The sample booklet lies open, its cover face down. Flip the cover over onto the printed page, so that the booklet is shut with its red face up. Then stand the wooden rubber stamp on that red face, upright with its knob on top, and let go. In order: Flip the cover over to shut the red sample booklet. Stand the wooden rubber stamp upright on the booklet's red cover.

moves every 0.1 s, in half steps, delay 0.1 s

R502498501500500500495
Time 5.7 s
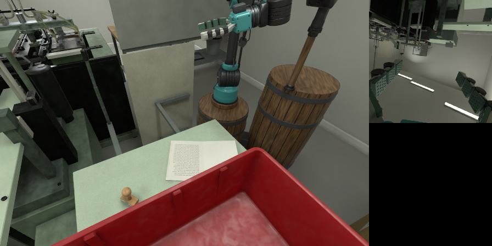C542 R511544414403524499500497400116

R507504498496502499500
R517516495491504495486
R529530491484506492500
R538544488477510487484
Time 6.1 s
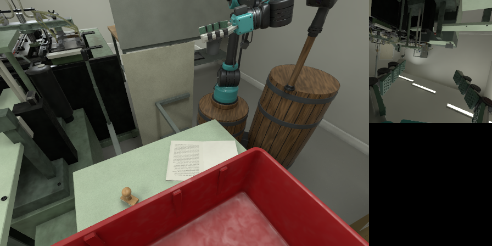C542 R514548413404527500497490401102

R546552485474512484500
R549556481472514484483
R549558481470514483500
R548560483470514483484
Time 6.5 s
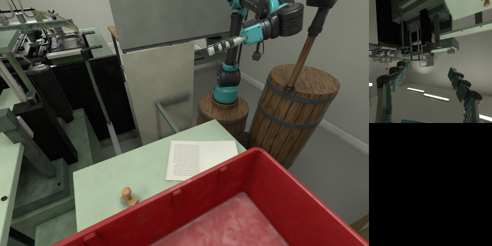C542 R525560409408539502485470406080

R547560483470514483500
R547560481472512484484
R545558480473512482500
R545560480471514481484
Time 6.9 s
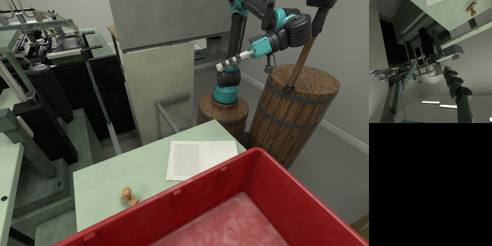C542 R535574405413550501471452417059

R543562481470514483500
R543562479470512483485
R542562479470512483500
R540562478470514483491
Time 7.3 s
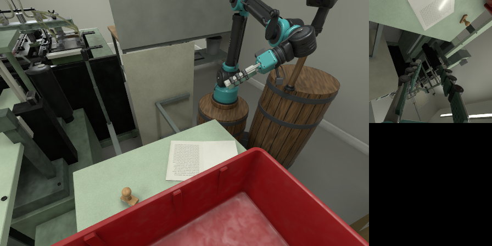C542 R543587400419559497459440431039

R540562478471514481500
R538564477471512481500
R535564479470512483500
R534564476470512483500
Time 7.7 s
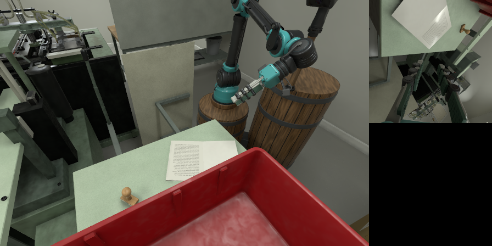C542 R553604394427568490443432454034

R532566475470512483500
R528566474470512483500
R526566475471512481500
R524568475471514481500
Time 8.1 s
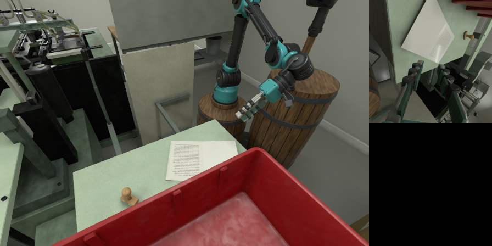C542 R559619388435573480431432476034

R520568473472514484500
R516564474472512484500
R513556477476510485500
R508544484481508489500
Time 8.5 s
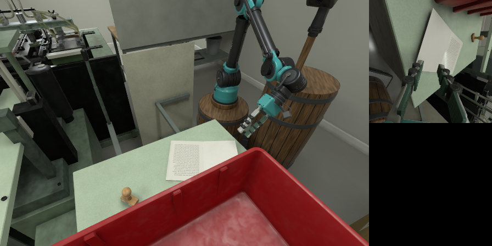C542 R562634382441575471422438497034

R504530489486504493500
R502516494491502495500
R501506498497502497500
hold
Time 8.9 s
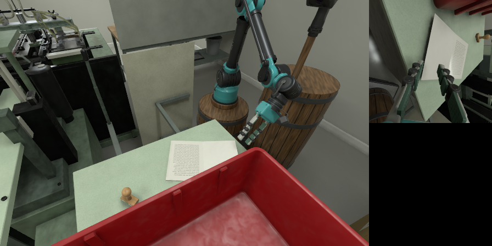C542 R563639380443575467419441504034

hold
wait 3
R503496503
hold
R501496503
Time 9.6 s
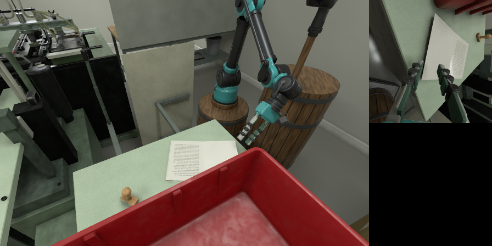C542 R563639381443575467419441504034

hold
hold
R497508490
R491522478
R482534466
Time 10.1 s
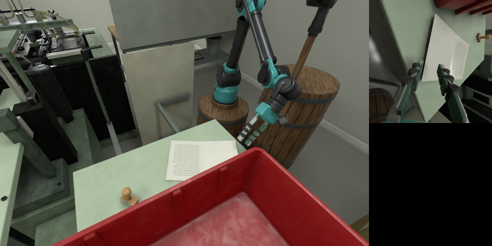C542 R562641378443575467419441504034

R476538462
R475532470
R475522480
R478512490
